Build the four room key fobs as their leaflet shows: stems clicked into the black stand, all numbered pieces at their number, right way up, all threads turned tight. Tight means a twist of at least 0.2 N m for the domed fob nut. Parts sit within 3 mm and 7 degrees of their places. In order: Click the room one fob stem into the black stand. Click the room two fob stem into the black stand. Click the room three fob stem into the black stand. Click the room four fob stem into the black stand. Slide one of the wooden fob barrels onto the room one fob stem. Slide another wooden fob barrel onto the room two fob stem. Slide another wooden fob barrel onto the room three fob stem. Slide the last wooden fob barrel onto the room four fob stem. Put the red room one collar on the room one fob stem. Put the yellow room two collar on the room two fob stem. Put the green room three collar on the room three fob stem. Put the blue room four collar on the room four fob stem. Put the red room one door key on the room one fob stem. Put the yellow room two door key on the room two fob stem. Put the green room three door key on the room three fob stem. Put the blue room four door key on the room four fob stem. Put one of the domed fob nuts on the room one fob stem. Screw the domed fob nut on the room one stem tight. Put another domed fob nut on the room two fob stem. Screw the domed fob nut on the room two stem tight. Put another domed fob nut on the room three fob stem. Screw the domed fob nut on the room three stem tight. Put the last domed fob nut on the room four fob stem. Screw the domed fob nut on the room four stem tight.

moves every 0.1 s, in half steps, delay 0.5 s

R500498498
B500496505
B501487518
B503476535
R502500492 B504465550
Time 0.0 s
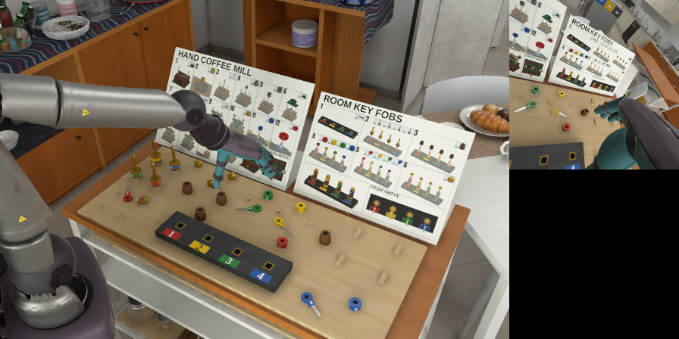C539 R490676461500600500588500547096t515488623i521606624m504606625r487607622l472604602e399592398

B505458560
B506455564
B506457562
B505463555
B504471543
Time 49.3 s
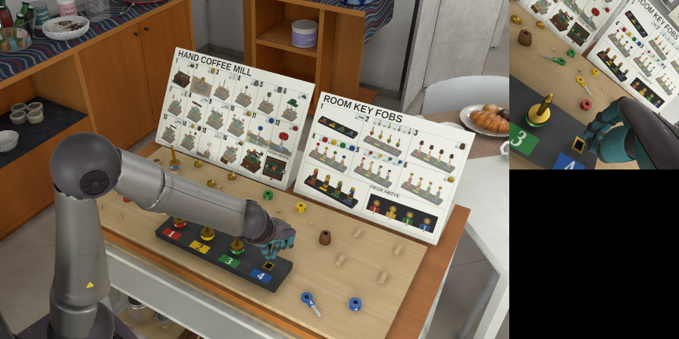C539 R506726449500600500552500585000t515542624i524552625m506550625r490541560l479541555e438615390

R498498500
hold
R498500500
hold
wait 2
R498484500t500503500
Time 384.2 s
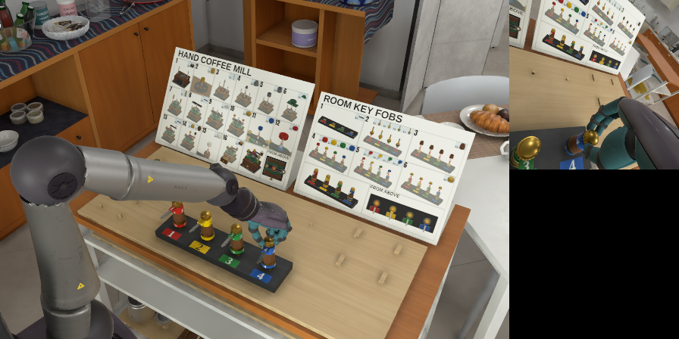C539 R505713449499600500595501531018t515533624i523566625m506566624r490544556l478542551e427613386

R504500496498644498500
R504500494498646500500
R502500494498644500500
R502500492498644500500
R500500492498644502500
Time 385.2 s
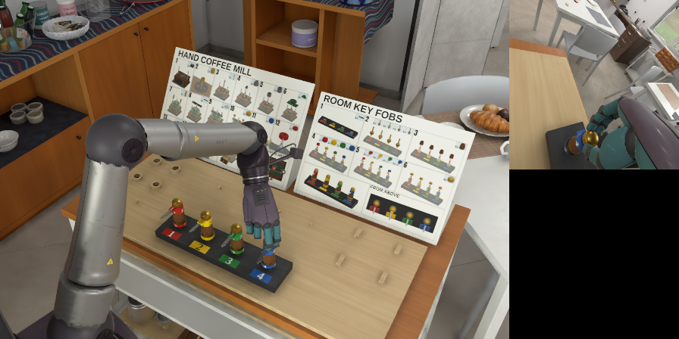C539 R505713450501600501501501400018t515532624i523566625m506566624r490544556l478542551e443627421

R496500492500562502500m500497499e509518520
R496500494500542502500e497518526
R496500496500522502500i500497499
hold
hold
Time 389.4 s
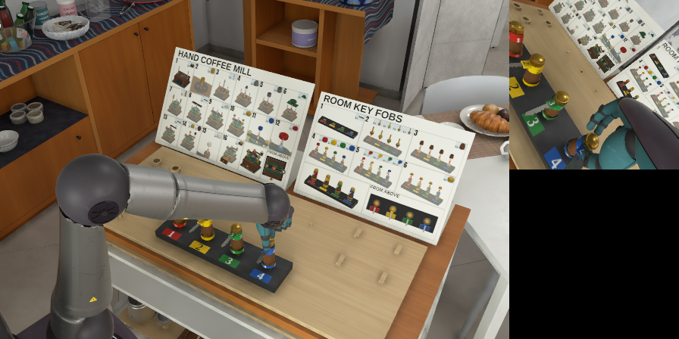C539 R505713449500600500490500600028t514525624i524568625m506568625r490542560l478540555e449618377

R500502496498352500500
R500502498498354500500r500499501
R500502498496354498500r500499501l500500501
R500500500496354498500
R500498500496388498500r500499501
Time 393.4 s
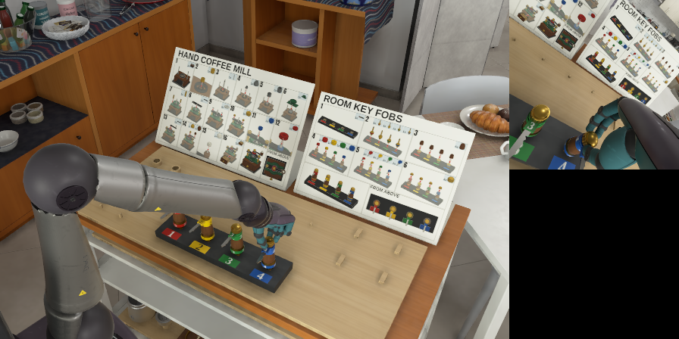C539 R505713449499600500567500574017t515531624i524564625m505563625r490543556l478542551e430614382

R498500500498572498500t504520493m500490496
R498500500500576498500i499489496m499490496
R500500498500592498500
R500500498498612498500
R500500498498630500500
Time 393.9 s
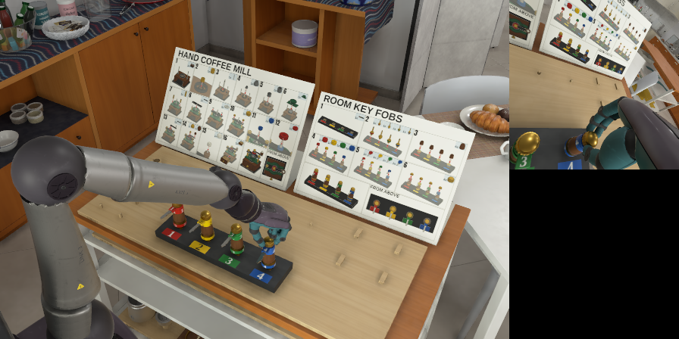C539 R505713449499600500592501539018t515531624i523564625m506563625r490543556l478542551e426613386

R500498498498638500500t503522492i498489496
R500498498498640500500
R500500498498642500500
R500500498498642500500t504523492
R500500496498642502500
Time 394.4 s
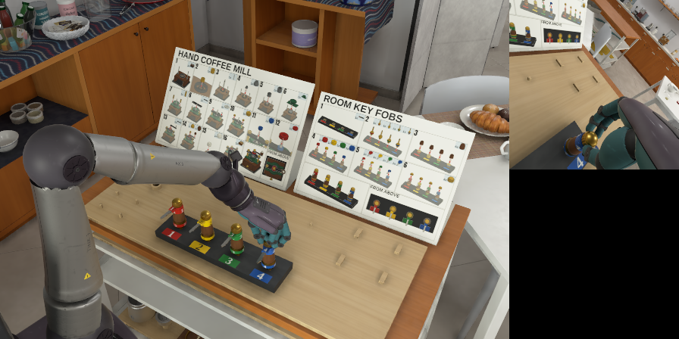C539 R505714449499600501595501468017t515531624i524563624m506562624r490543556l478542551e428615398

R500500496498640502500
R500500496500640502500
R498500496500640502500
R498500496500642502500
R498500496500612502500t503522492i498490497m500492497
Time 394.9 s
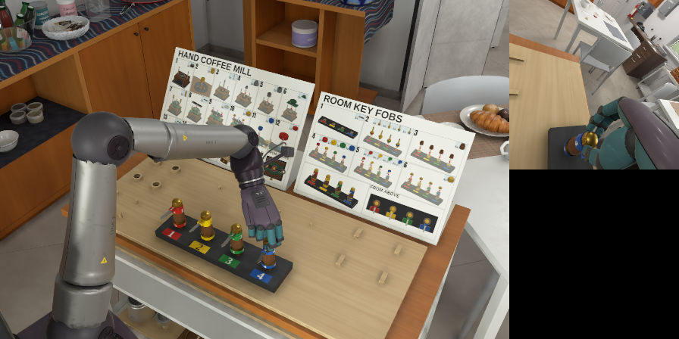C539 R505714449501600501519501402017t515530624i524563624m506562624r490543556l478542551e438625421

R498498496500568502500
R498498496
R498500496500508502500
hold
hold
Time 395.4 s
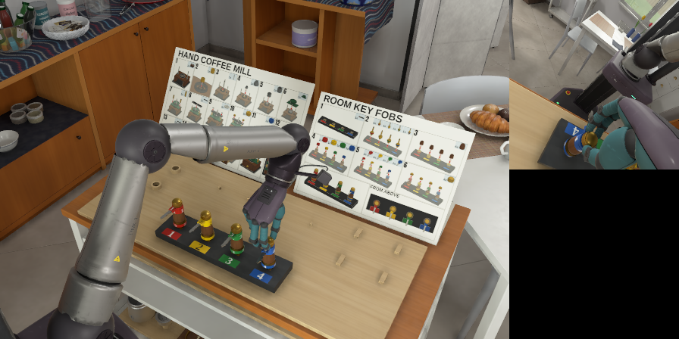C539 R505714449501600500427501432017t515530624i524563624m506562624r490543556l478542551e451635429

R498498496500496502500t503515496i499493498m500495498
R498496496500488500500t501504499i500498499m500498499
R498496496500466500500t500499500i500501500m500501500
R498496496502440500500t500497500i500504500m500504500
R498498496500406500500t500497500i500504500m500504500
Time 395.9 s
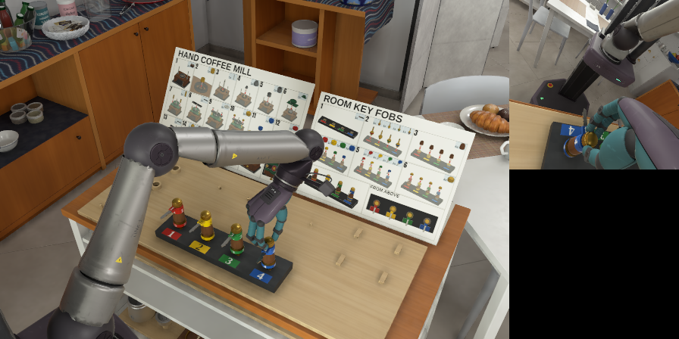C539 R505714449500600500419500441017t515530624i524563624m506562624r490543556l478542551e452636429

R498498498500378500500m500503500
R498498500500360500500i499500500
R500498500500352500500i500499500
R500498500498352500500
R500498500498352500500i500501501m500501501r500499502l500500502
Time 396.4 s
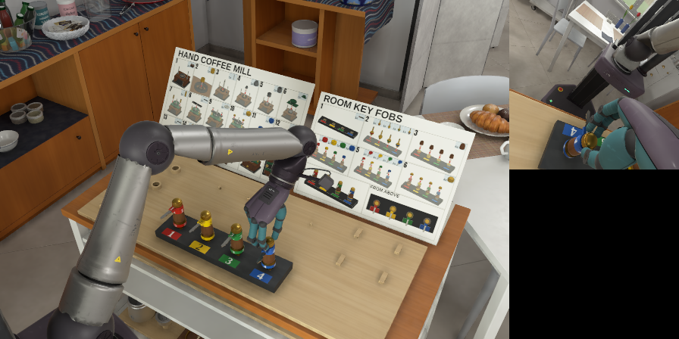C539 R505713449500600500441500419025t515526624i524566624m506565624r490543556l478542551e449634429

R498498500500352500500i500502501m500502501r500498506l500499504
R498498500500350500500r500498504l501498506
R498498498502350498500i500501500m501501500r500499507
R498498498502354498500i500501500r500499505l500500503
R496498498502374498500r500499505l500500502
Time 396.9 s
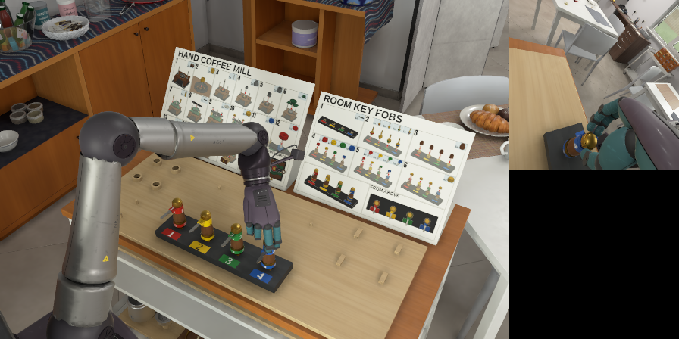C539 R505713449499600500542500409026t515525624i524566625m506567625r490543556l478542551e434623417

R496498498502396498500r500500502
R496498498502412498500r500500501
R500498498502422498500l501500501e502496458
R500498498502430498500
R502498496502436500500
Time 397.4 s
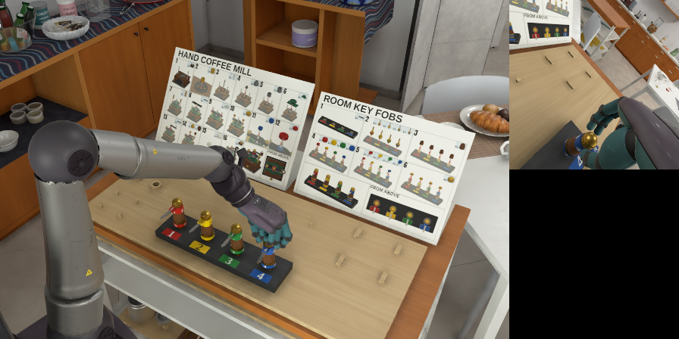C539 R505713449499600500600501493028t515525624i524568625m507568625r490540565l478540558e426614394

R500498498502440500500l500499501e517500477
R502498498502442500500
R502498498502440498500
R502498498502434498500e537504480
R500498498502430500500
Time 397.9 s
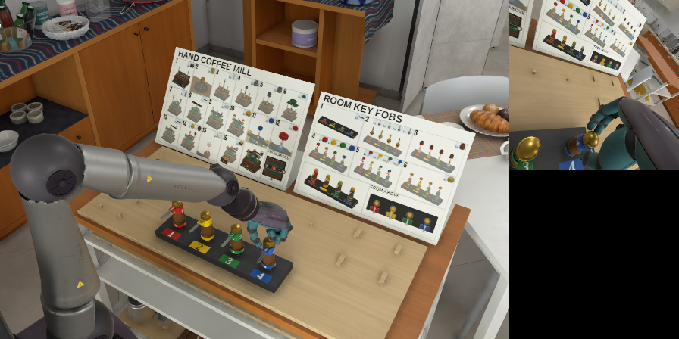C539 R505714449499600500587501550029t515525624i524569625m507568625r490540566l479540559e426613385

R500496500502426500500
R500496500502418500500
R500498500502396500500
R500498498502374500500
R500500496502360500500
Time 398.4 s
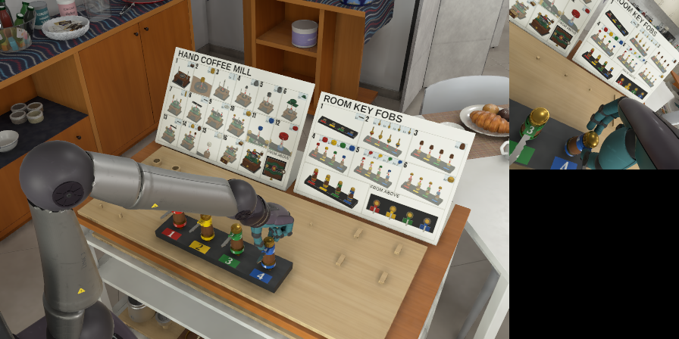C539 R505714449500600499556501583029t515525624i524569625m507569625r490540566l478539560e433614381

R500500496502354500500
R500500496500352500500
R502502496500352500500
R502502496498352500500
R500502496498352500500
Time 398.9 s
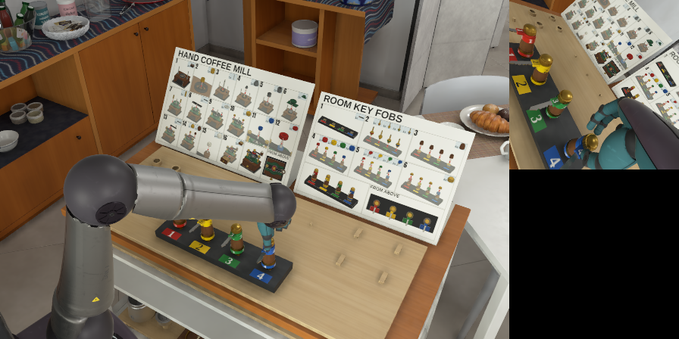C539 R505713449500600500480500598029t515525624i524569625m507569625r490540566l478539560e452619378

R500500496496352500500
R500500498496354500500
R500500500496354500500
R498500500496368500500
R498500500496410498500
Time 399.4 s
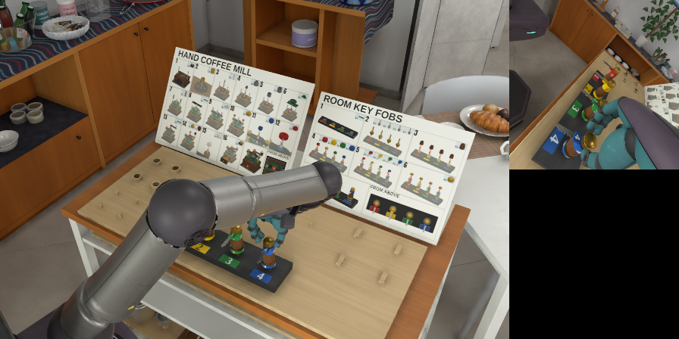C539 R505713449500600502403500526029t515525624i524569625m507569625r490540566l478539560e476633384

hold
hold
R500498498
hold
Rt500502500i500498500m500497500
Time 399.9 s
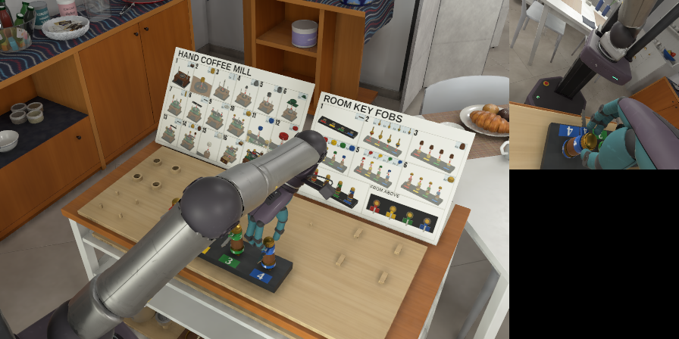C539 R505713449499600501425500434029t515525624i524569625m507569625r490540566l478539560e481640396

R500500498500500500500t500505500i500495500m500495500
Rm500495500
Rt499500500i500495500m500496500
R498498498500502500500t500506498i500499499m500498498l501500499
R498498498500512500500t502518494i499494497m499493496r500500497l501501498
R498498500500526500500t503530489i498489496m499488494l501500497
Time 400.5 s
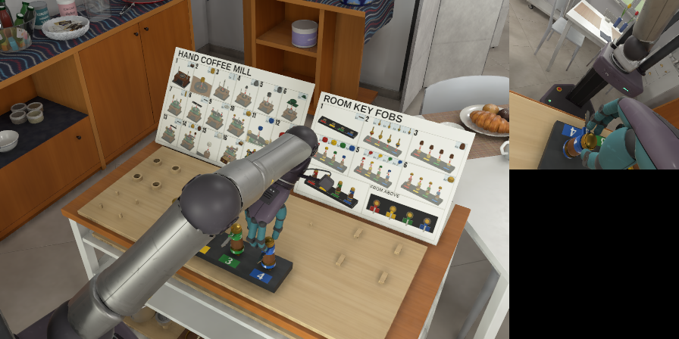C539 R505713449500600500429500429027t515526624i524568625m507567625r490540566l478539560e481640397

R498498498500558500500t503531487i498487495m499487494r500500497l501500497
R496498498500594500500t503530488r500500497l501500497
R496498496500622500500t504531487i498486495m499486494r500500497
R496498498500636500500t504530488i498487496r500500497l500500498
R496498498500642500500t504529488i498488496m500487495r500501497l500500498
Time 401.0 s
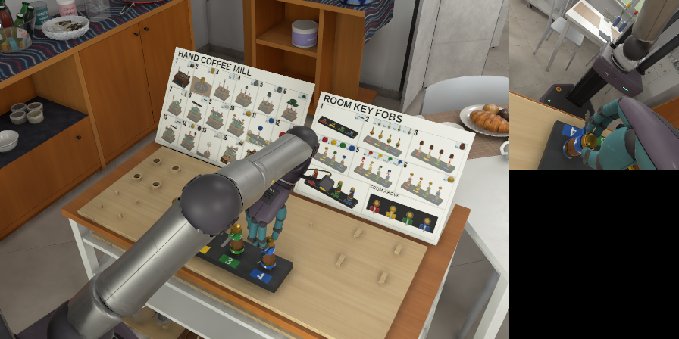C539 R505713449500600500427500432019t515529624i523563624m506563624r490540565l479539558e481640397

R496498500502642500500t504528489i498489496m500488495l500500498
R496498498502642500500t504525491i498490497m500490496r500501497l500501498
R496498500502642500500t505523492i498492497m500490496l500501498
R498498500502644500500t505521493i499493498m500491497r500501498
R498498500502644500500t505520494m500492497l500501499
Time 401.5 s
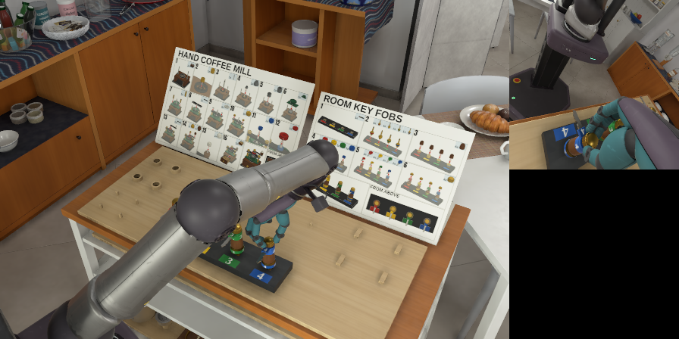C539 R505713449500600500400500501017t514530624i524562624m505562624r490540560l479539555e478635387

R498500500500644500500t504519494i499493498m500492497r500501499
R498500498500642500500r500501499l500501499
R498500498500626500500t503518494m500493497r499502499
R498498498502604498500t503519494m500492497
R498500498500586498500t504520493i498492497
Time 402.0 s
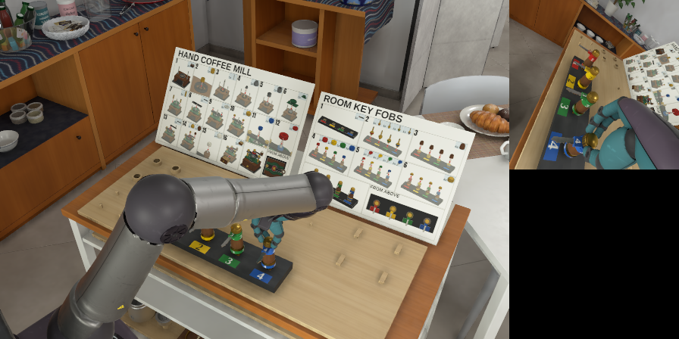C539 R505713449500600500451500587018t514530624i524562624m506562625r490541557l478540552e458621377

R498500498500578498500t504522493i498491497m500490496
R498500498500572498500
R498500498500564498500t504523492i498489497m500489496
R498500498500560500500
R498500498500558500500t504522492e473498521
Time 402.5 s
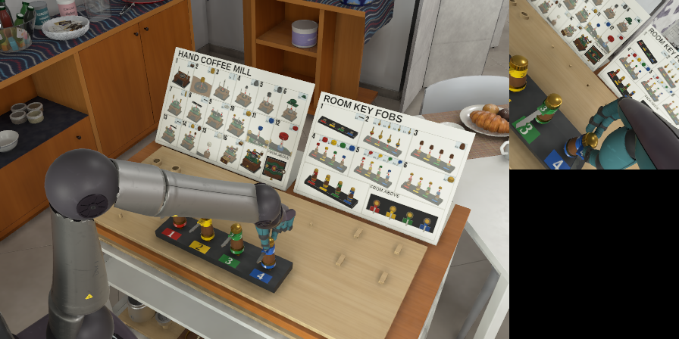C539 R505713449499600500541501591018t514530624i524562625m506563625r490543556l478542551e435614381

R498500498500560500500t504521493i499490497
R498500498500566498500t503520493m500490496e481500529
R498500498500572498500t503519494
R500500498498574498500t503518494i498491497
R500500498498584500500t503517494m499490496
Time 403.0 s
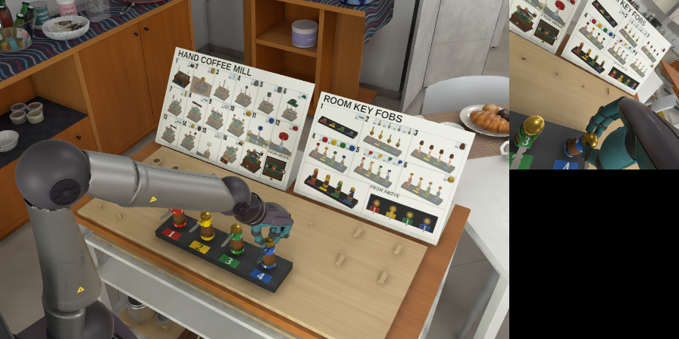C539 R505713449499600500580501561018t515531624i523563625m506563625r489543556l478542551e428613384

R500500498498606500500t503517495m499491496
R500500498498624498500e520520595
R500500498498636498500t503519494
R500500498498640498500
R498500496498642500500
